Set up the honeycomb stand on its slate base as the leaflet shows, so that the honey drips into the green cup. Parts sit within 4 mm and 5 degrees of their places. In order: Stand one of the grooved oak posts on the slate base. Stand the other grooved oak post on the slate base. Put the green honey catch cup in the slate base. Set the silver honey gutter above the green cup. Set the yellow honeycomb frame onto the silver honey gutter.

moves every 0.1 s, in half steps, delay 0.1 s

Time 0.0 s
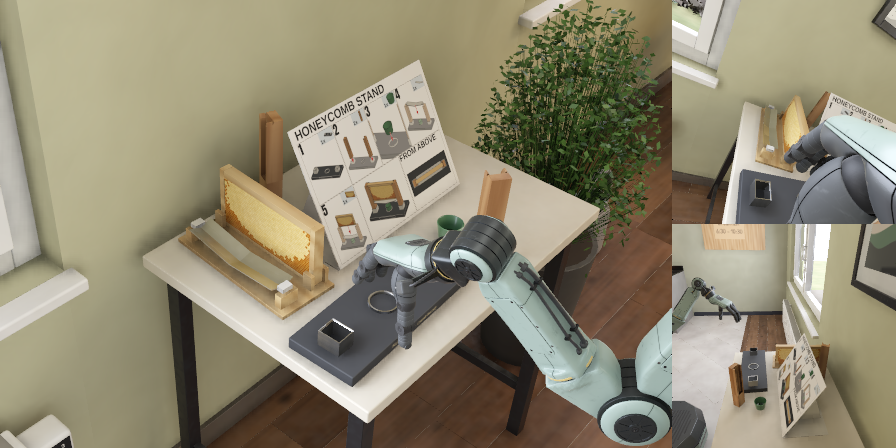C538 R530745514484599505455488589115t519487648i527625649m505626650r484626645e618751474

hold
R500494500
R500482500e500482500
R500464500e500464500
R500454500e498456500
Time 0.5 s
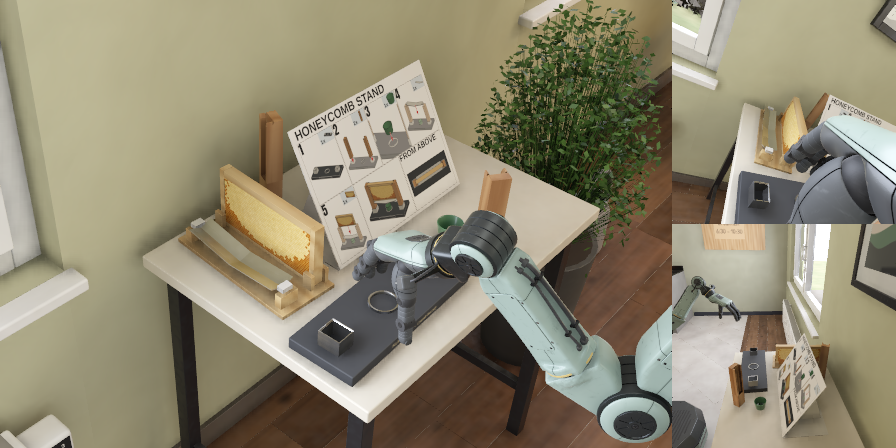C538 R530740514484599505455488589115t519487648i527625649m505626650r484626645e617747474

R500450500e494456501
R500454500e496458500
R500462500e502460500
R500472500e508462499
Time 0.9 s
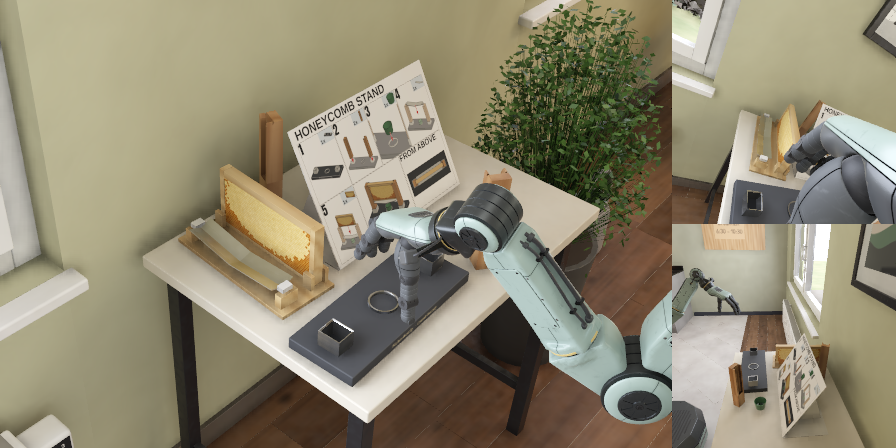C538 R530730514484599505455488589115t519487648i527625649m505626650r484626645e617737475

R500486500e508478499
hold
hold
hold
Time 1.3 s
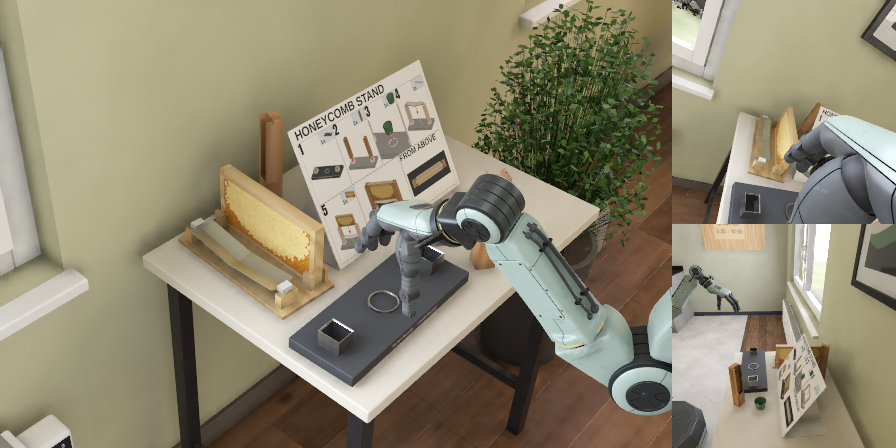C538 R530728514484599505455488589115t519487648i527625649m505626650r484626645e618735474

hold
hold
Rr500499500
Ri501500500m501500500r500479501
Ri503500500m502500500r500444487
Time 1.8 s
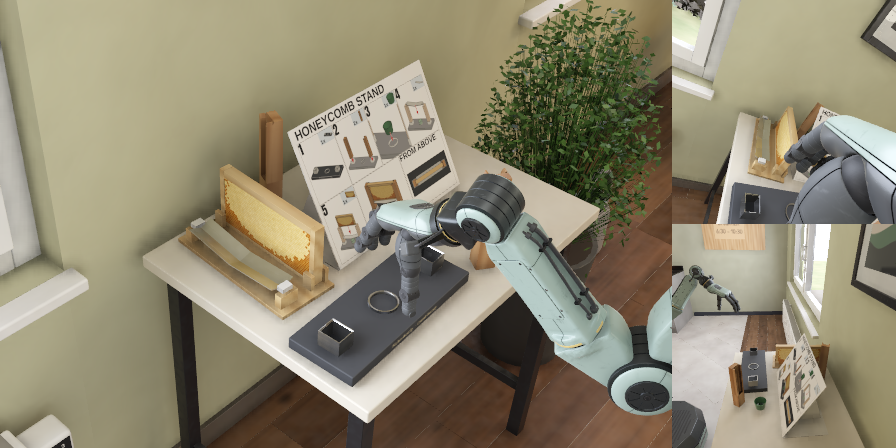C538 R530728514484599505455488589115t519487648i527625649m505626650r484624646e618735474

Rm503500500r502428452
Rr503452441
Rr502482456
hold
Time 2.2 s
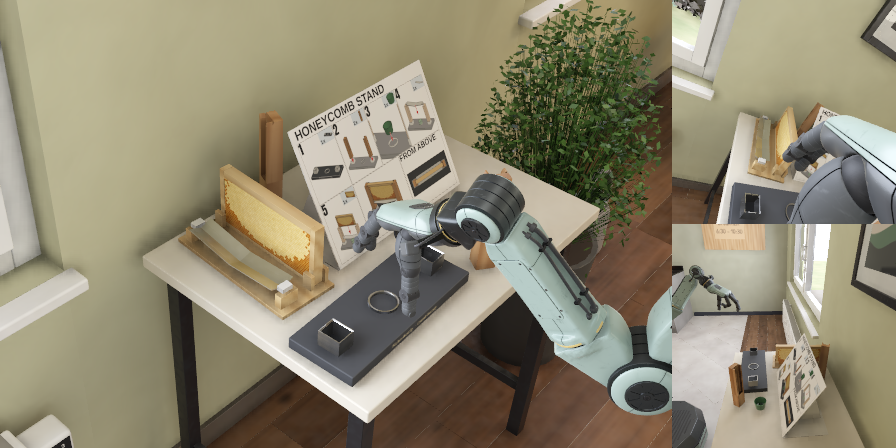C538 R530728514484599505455488589115t519487647i530625649m508626650r486549588e618735474

Rr500499493
R502500502t500501501i500496501m500499500r500501495
R510498521504502504500t500505501i500493501m500495500r500501497
R517496546507506509500t500508501i500490500m500492500
